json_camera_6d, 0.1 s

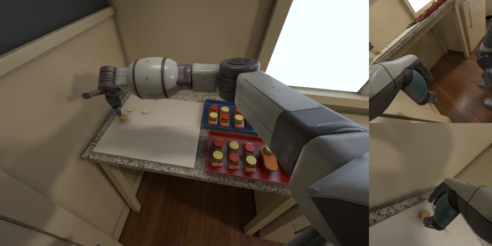R -336 -71 830, 1 69 73, -42 -66 63, 49, tips 21 23 153, 29 93 155, 6 93 154. L -319 504 562, 4 64 77, -58 64 -51, 35, tips 22 -30 153, 30 -85 155, 6 -86 154. Base. Head -25 46. Camera 1542, 0 -69 -72
{"right": {"position": [-0.336, -0.071, 0.830], "rotation": [-0.907, 0.309, -0.286, -0.421, -0.657, 0.625], "gripper": 0.049, "thumb": [0.021, 0.023, 0.153], "index": [0.029, 0.093, 0.155], "middle": [0.006, 0.093, 0.154]}, "left": {"position": [-0.319, 0.504, 0.562], "rotation": [0.815, 0.423, -0.396, -0.578, 0.640, -0.506], "gripper": 0.035, "thumb": [0.022, -0.030, 0.153], "index": [0.030, -0.085, 0.155], "middle": [0.006, -0.086, 0.154]}, "base": [0.000, 0.000, 0.000], "head": [-0.434, 0.804]}

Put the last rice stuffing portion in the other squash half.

{"right": {"position": [-0.333, -0.054, 0.846], "rotation": [-0.907, 0.309, -0.286, -0.421, -0.658, 0.625], "gripper": 0.049, "thumb": [0.021, 0.024, 0.153], "index": [0.029, 0.093, 0.155], "middle": [0.006, 0.093, 0.154]}, "left": {"position": [-0.319, 0.504, 0.563], "rotation": [0.815, 0.423, -0.396, -0.578, 0.640, -0.507], "gripper": 0.035, "thumb": [0.022, -0.030, 0.153], "index": [0.031, -0.086, 0.154], "middle": [0.006, -0.086, 0.154]}, "base": [0.000, 0.000, 0.000], "head": [-0.433, 0.803]}
